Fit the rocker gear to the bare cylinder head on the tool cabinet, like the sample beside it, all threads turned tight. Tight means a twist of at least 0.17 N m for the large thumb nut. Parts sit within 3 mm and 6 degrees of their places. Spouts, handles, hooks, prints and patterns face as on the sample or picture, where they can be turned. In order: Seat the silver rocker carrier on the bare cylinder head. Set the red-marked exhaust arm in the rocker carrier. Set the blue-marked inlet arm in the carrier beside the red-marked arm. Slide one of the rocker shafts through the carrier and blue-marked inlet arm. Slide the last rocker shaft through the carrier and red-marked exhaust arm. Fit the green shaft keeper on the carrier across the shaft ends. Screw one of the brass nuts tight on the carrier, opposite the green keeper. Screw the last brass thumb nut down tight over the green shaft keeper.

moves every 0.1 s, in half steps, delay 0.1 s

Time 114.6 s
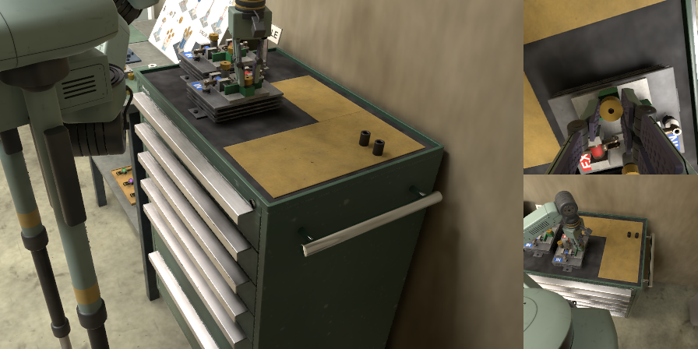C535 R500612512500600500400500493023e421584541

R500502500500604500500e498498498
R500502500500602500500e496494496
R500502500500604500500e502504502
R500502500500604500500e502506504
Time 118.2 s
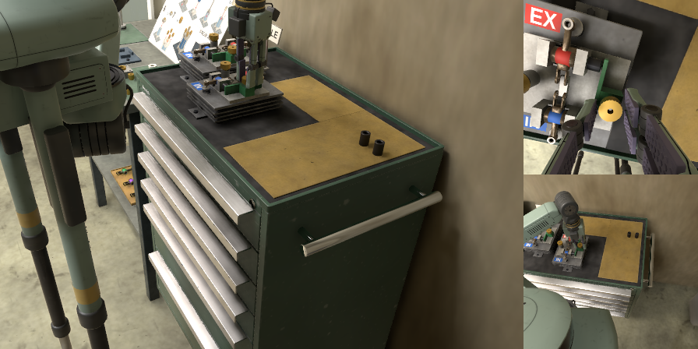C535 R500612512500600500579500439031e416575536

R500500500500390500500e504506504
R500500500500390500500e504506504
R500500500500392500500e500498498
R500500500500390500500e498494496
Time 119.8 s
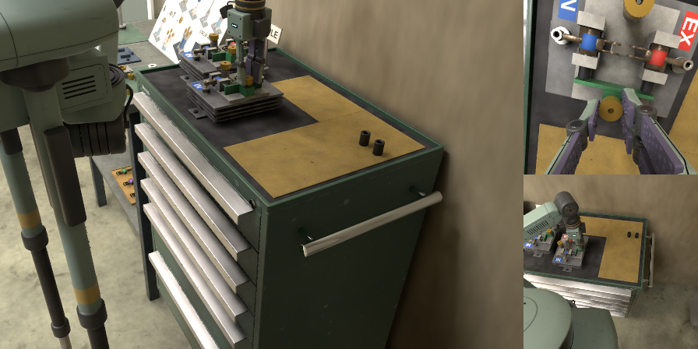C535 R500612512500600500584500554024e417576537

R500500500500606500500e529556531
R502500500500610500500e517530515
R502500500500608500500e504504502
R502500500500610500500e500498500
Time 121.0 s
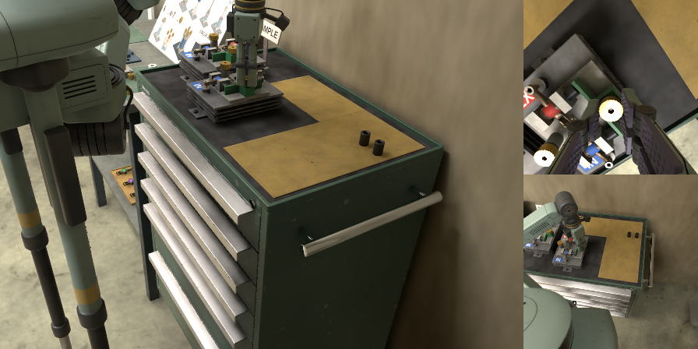C535 R500612512500600500467500406023e421584541

R500500500500612500500e502500500
R500500500500612500500e504502502
R500500500500612500500e500500500
R500500500500612500500e500496498
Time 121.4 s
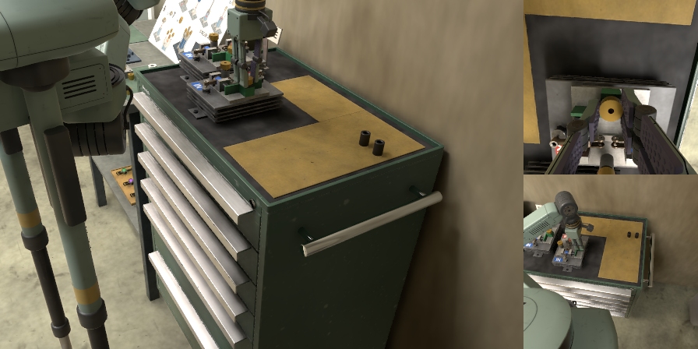C535 R500612512500600500412500453023e421584541

R500500500500608500500e502500500
R500500500500610500500e502504502
R500500500500612500500e500500500
R500500500500610500500e498496498
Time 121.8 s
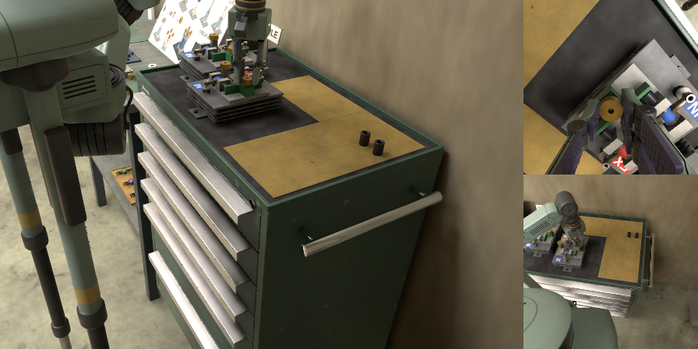C535 R500612512500600500406500533023e421584541

R500500500500610500500e500500500
R500500500500610500500e502504502
R500500500500612500500e500500500
R500500500500610500500e508516508
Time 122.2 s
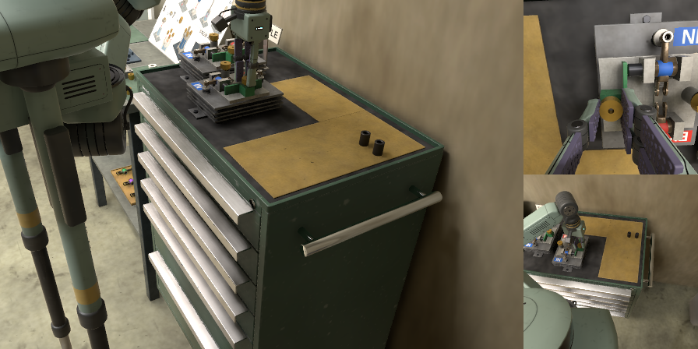C535 R500612512500600500462500592023e421584541

R500500500500600500500
R500500500500566500500
hold
hold
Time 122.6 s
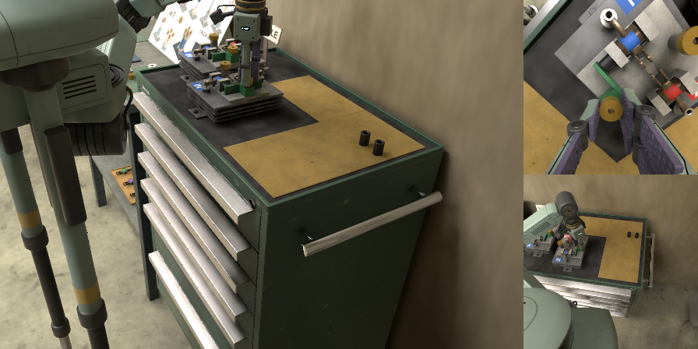C535 R500612512500600500520500598023e425589543

hold
R500498500500494500510
R500498500500480500508
R500500500500444500500e477468487
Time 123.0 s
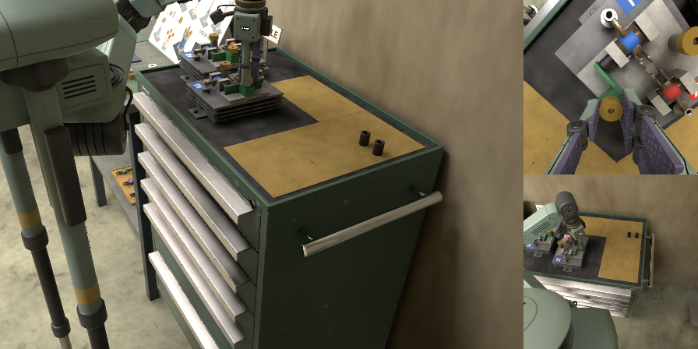C535 R500612512500600500514500599029e424589543

R500500500500408498500
R500500500500394500500e465442471
R500500500500392500500
R500500500500388500500e479464479
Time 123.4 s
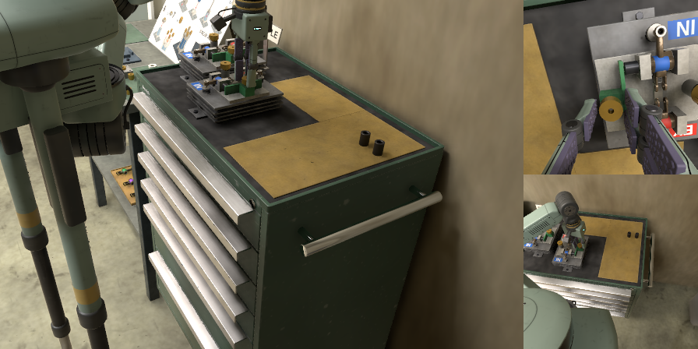C535 R500612512500600500442499582031e417577537

R500500500500390498500e492490492
R502500500500390498500e496494496
R500500500500392500500e496494496
R498500500500390500500e500500500
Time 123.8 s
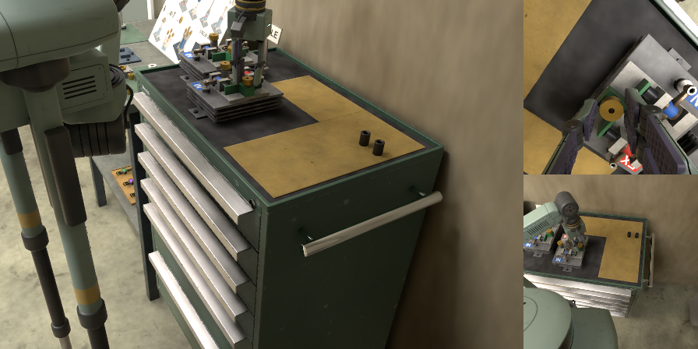C535 R500612512500600500403500522031e416575536

R500500500500390500500e500502502
R500500500500388500500e502506504
R500500500500390500500e500502502
R500500500500390500500e498498498
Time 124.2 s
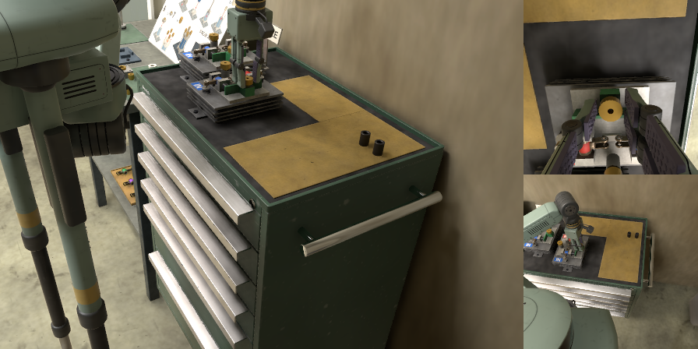C535 R500612512500600500418500443031e416575536

R500500500500390500500e498500500
R500500500500392500500e498500500
R500500500500392500500e502506504
R500500500500390500500e500504502
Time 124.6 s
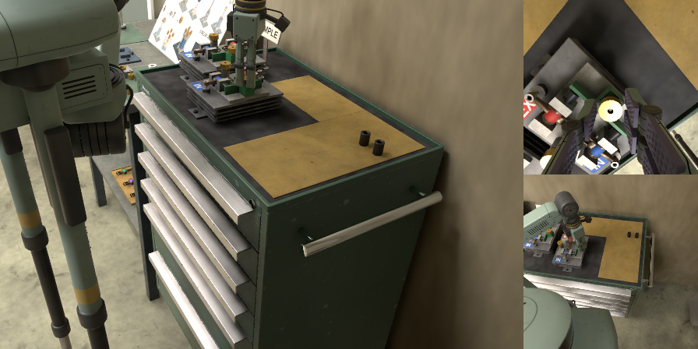C535 R500612512500600500486500401031e416574536

R500500500500388500500e498498498
R500500500500390500500e498498500
R500500500500388500500e500500500
R500500500500388500500e498496496
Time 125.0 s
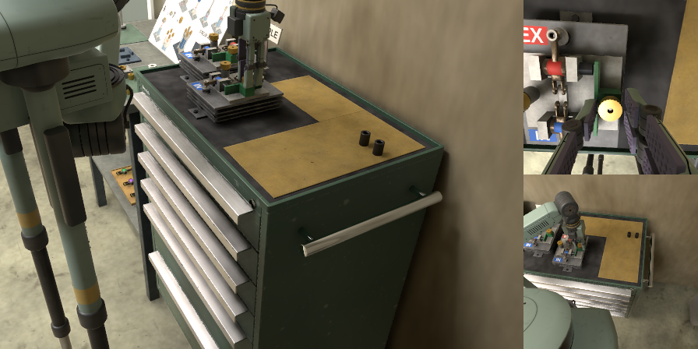C535 R500612512500600500564500424031e416575536

R500500500500388500500e500500500
R500498500500388500500e502502502
R500500500500390500500e502504502
R500500500500392500500e502502500
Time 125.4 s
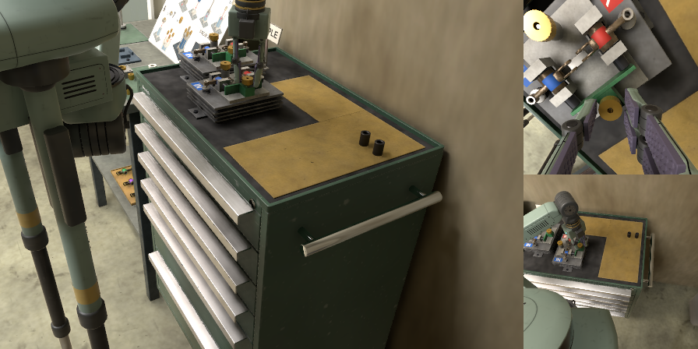C535 R500612512500600500600500508031e416575536

R500500500500392500500e496486492
R500500500500390500500e492480488
R500500500500398500500e491480486
R500500500500434500500
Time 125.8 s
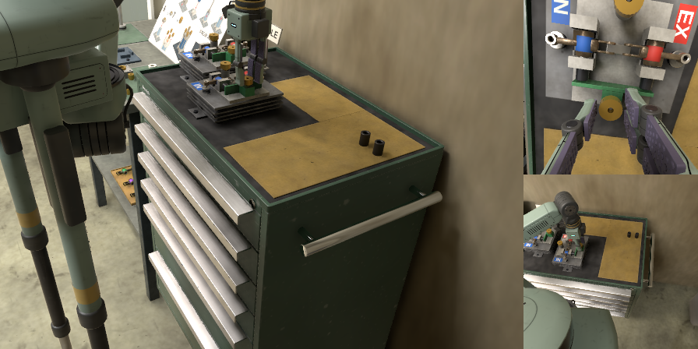C535 R500612512500600500563500578031e415571534

R500500500500478500500
hold
hold
R500500500500508500484
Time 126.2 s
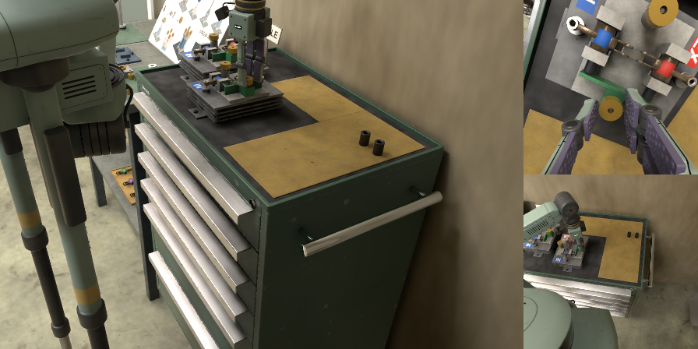C535 R500612512500600500555500583031e414570533

R500500500500520500500
R500500500500556500500e515534523
R500500500500590500500
R500500500500608500500
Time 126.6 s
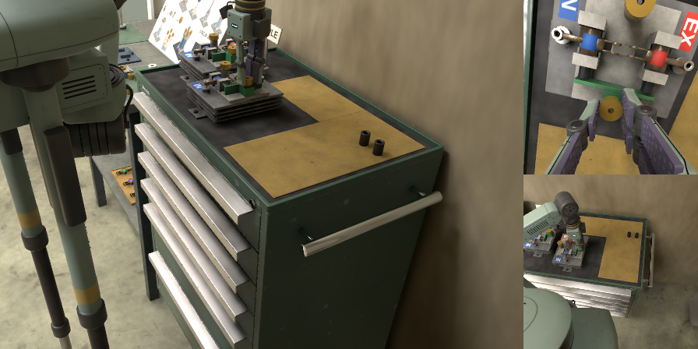C535 R500612512500600500583500555024e417577537

R500500500500610500500e525546525
R500500500500610500500e515526513
R502500500500608500500e504508504
R502500500500610500500e500498500
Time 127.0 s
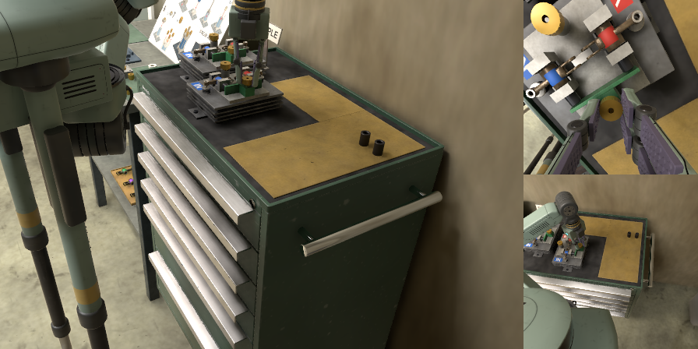C535 R500612512500600500597500475023e421583541

R502500500500608500500e498496498
R500500500500610500500e500500500
R500500500500610500500e502504502
R502500500500612500500e500498500
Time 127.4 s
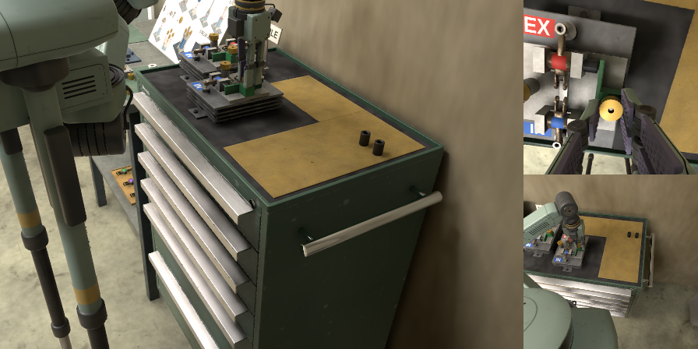C535 R500612512500600500547500411023e421583541

R502500500500610500500e500496498
R502500500500612500500e502502500
R500498500500608500500e504504502
R500498500500612500500e500498500
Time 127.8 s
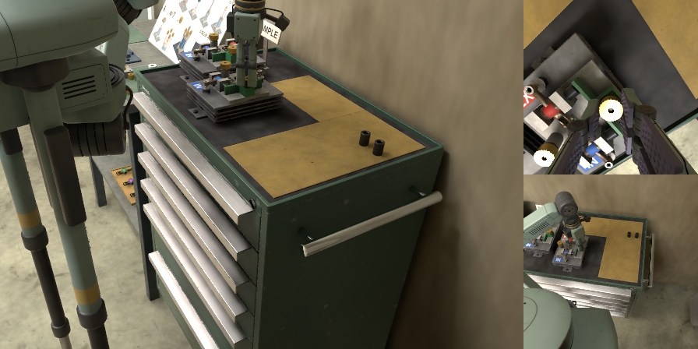C535 R500612512500600500466500406023e421584541

R500498498500610500500e500494498
R500498498500608500500e502500500
R500498498500608500500e504502500
R500498500500608500500e500498498
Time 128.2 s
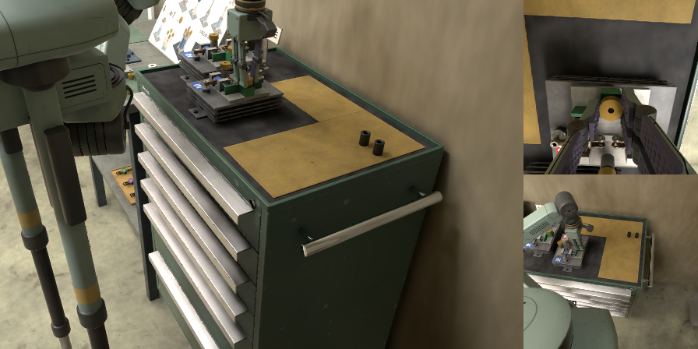C535 R500612512500600500412500453023e421584541

R500498500500610500500e500496498
R500498500500612500500e502500500
R500498500500608500500e504502502
R500498500500610500500e500498500
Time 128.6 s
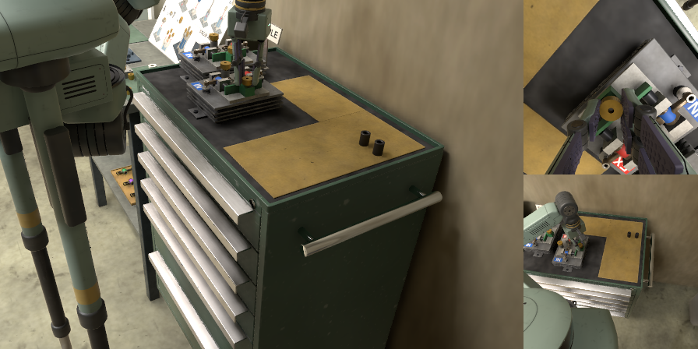C535 R500612512500600500406500534023e421584541

R500498500500610500500e498496498
R500498500500612500500e502502500
R500498500500610500500e504504502
R500498500500610500500e514524511
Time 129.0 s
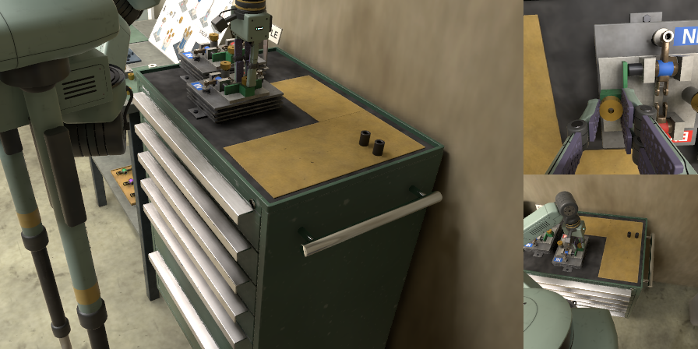C535 R500612512500600500471500596023e421584541

R500498500500604500500e519530513
R500498500500562500500
R500498500500522500500
hold
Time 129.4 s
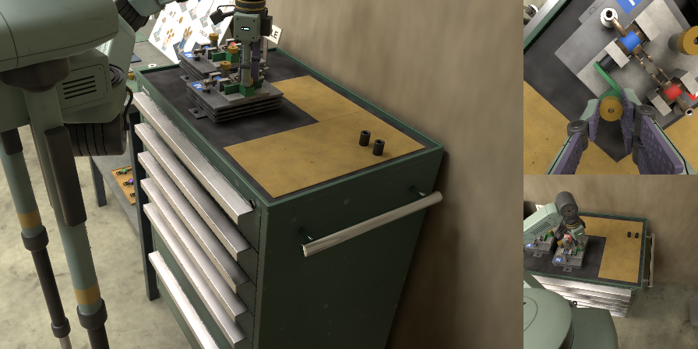C535 R500612512500600500520500598023e424588543

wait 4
R500496500
hold
hold
R500496500500492500510
R500496500500480500508e490482492
R500496500500446500500
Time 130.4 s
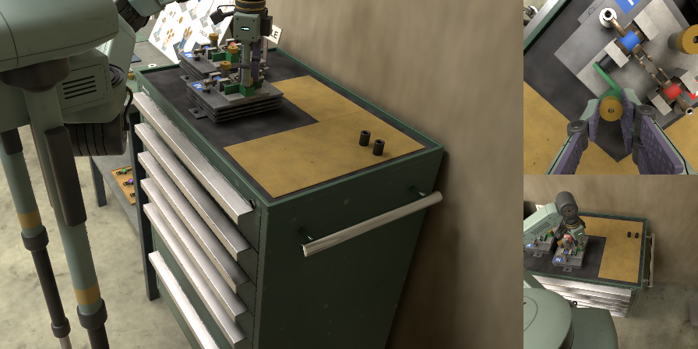C535 R500612512500600500516500599026e423587542

R500500500500410500500
R500500500500394500500e467442471
R500500500500392500500
R500500500500390500500e483468481
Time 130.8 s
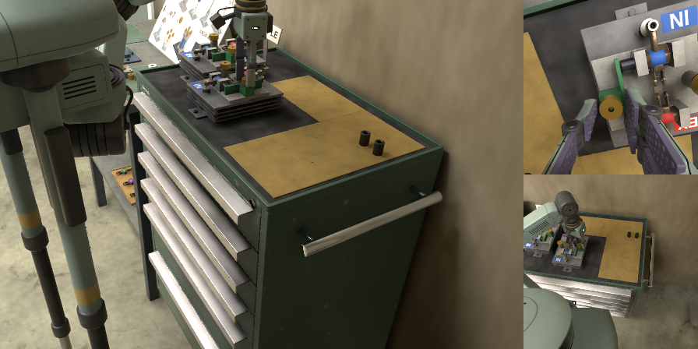C535 R500612512500600500452500588031e417575536

R500500500500388500500e496496496
R500500502500390500500e498504502
R500500500500390500500e496498498
R500500500500388500500e498500500
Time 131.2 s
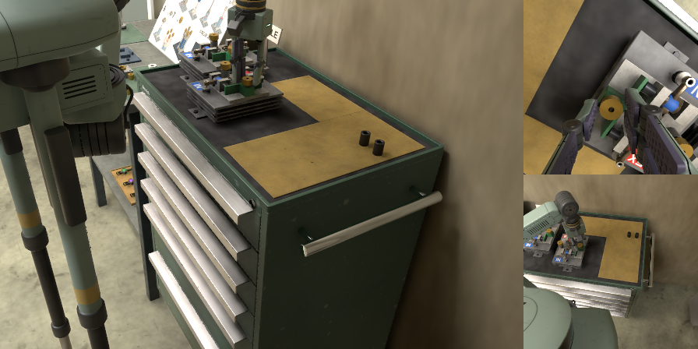C535 R500612512500600500402500522031e416574536

R500500500500392500500e500504502
R500500500500390500500e500506504
R500500500500392500500e500502502
R500500500500388500500e496496498
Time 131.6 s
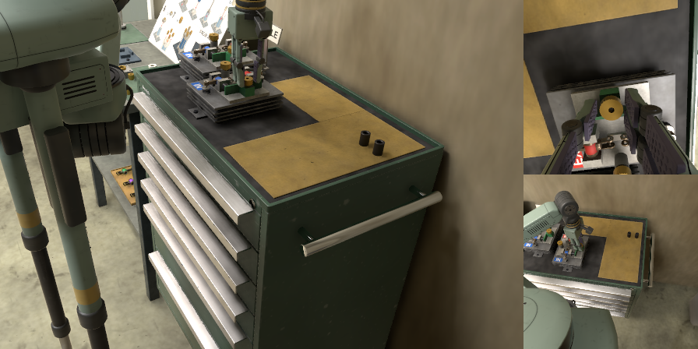C535 R500612512500600500412500452031e416575536

R500500500500390500500e498500500
R500500500500390500500e500504502
R500500500500390500500e502504502
R500500500500388500500e500502500
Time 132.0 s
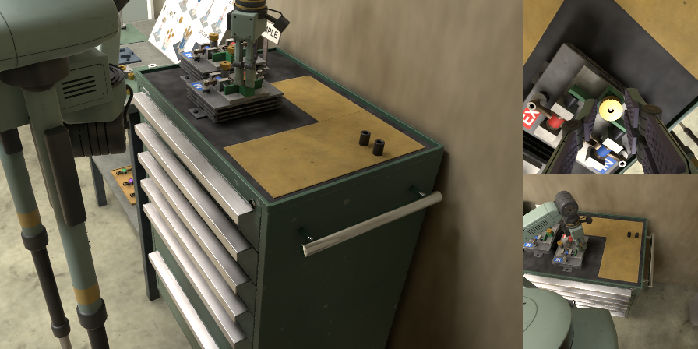C535 R500612512500600500488500401031e416575536

R500500500500392500500e498496498
R500500500500390500500e498492496
R498500500500390500500e500500500
R498500500500390500500e504508504
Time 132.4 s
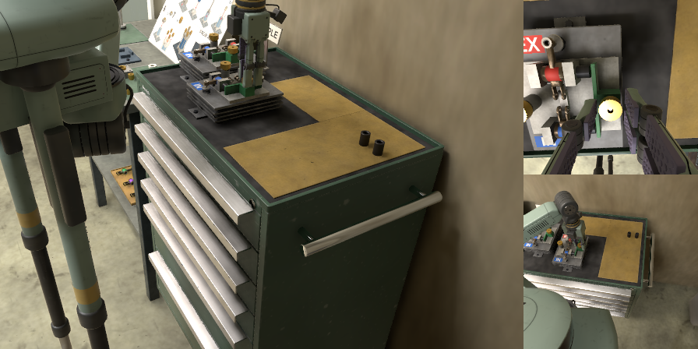C535 R500612512500600500557500418031e416574536

R500500500500388500500e504506504
R502500500500390500500e500496498
R500500500500392500500e498492494
R500500500500392500500e500496498
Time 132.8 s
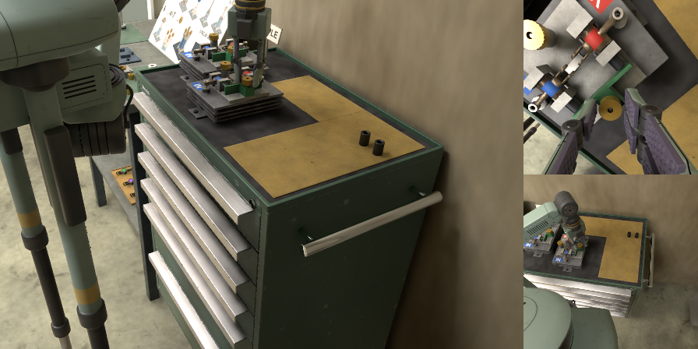C535 R500612512500600500600500497031e416574536

R500500500500390500500e496490494
R500500500500388500500e494486490
R500500500500398500500
R500500500500436500500
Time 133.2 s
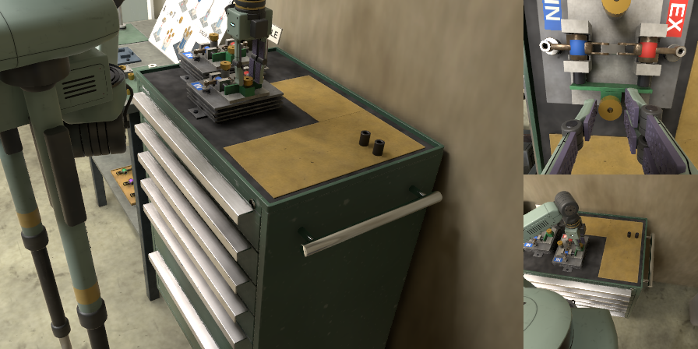C535 R500612512500600500577500564031e415572534

R500500500500476500500e496492494
R500500500
hold
R500500500500502500484
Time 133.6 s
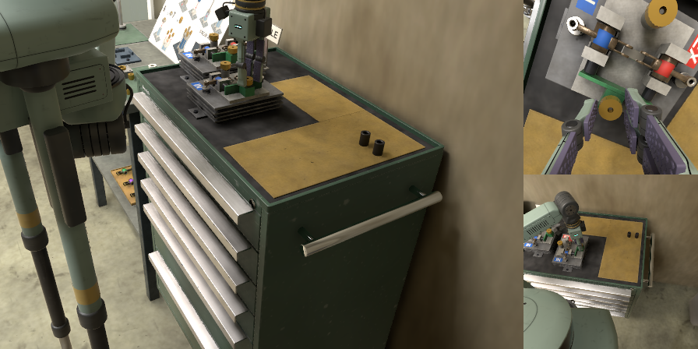C535 R500612512500600500555500584031e414569532

R500500500500508500500
R500500500500520500500
R500500500500554500500
R500500500500590500500
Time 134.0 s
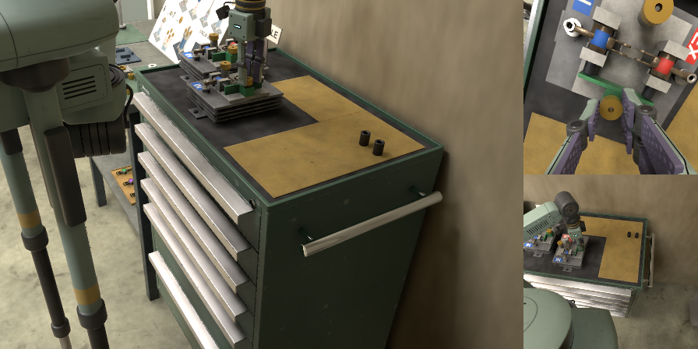C535 R500612512500600500561500579024e414570533

R500500500500606500500e530562539
R500500500500612500500
R500500502500610500500e519536519
R502500502498610500500e506508504
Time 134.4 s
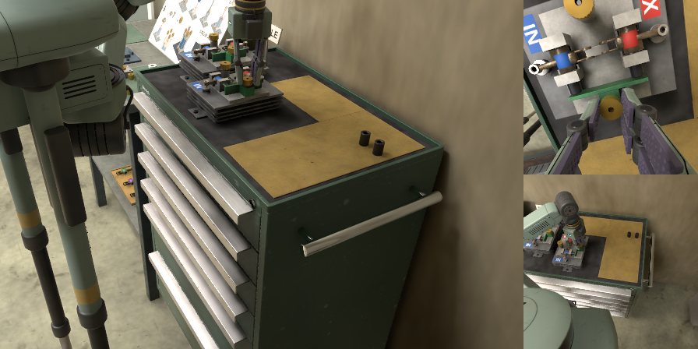C535 R500612512500600500600500506023e421583541

R502498502500610500500e502504502
R502498500500610500500e502504502
R502498500500610500500e500496498
R502498500500610500500e498494498
